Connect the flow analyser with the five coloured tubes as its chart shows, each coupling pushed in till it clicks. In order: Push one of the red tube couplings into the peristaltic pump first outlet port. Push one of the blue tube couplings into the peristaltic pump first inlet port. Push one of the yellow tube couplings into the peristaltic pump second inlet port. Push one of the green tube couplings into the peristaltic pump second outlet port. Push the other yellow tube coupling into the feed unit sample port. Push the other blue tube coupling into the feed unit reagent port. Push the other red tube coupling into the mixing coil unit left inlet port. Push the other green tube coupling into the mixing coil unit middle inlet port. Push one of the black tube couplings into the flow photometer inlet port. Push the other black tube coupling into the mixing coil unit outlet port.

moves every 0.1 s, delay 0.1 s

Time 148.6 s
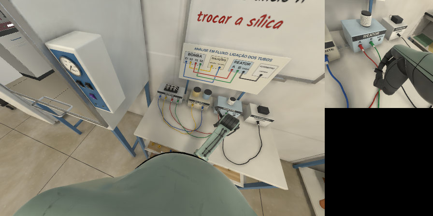C552 R605672349481594527597513521000t522542627i525567630m508554576r487551568e533657271

R533500511499517500500
R533500512499517500500
R535501513498518500500
R536501514498518500500
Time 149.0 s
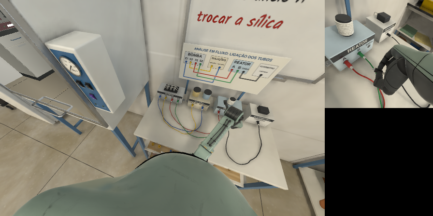C552 R620672354487595529599515494000t522542627i525567630m508554576r487551568e542651280

R537504515498517500500
R536507516499516499500
R527511516499513499500
R515515514499509499500
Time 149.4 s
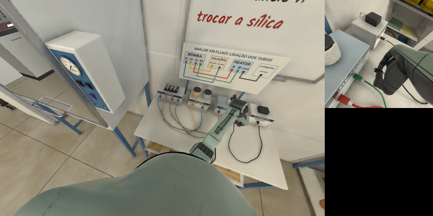C552 R637674360494595529593516468000t522542627i525567630m508554576r487551568e553640291

R506512508499505499500
R501505503
Rt506524486i505477485r500500499
Rt506521489i504481488m500501499r500501498
